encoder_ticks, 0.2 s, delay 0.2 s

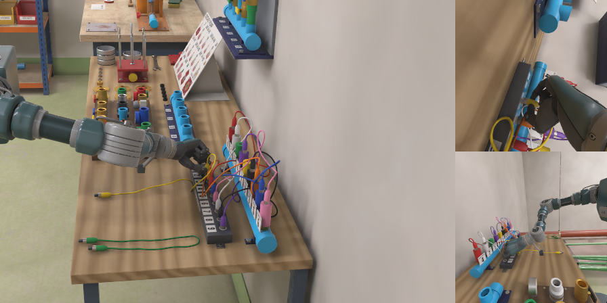R joints 81 19 -112 94 2 -61 36, 649 41 45, 77 -40 -50, 47 88 2, 1, tips 16 36 106, 18 59 109, 7 45 63, -10 43 56, -22 42 51. Torso joints 646. Base. Camera 369 -1564 915, 18 88 -44, 98 -18 5
2968,2263,773,3121,2068,1360,2454,1,16,36,106,18,59,109,7,45,63,-10,43,56,-22,42,51,646,0,0,2048

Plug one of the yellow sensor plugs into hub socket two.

2953,2260,756,3109,2051,1365,2474,0,22,63,86,25,31,86,7,45,63,-10,43,55,-21,42,51,645,0,0,2048
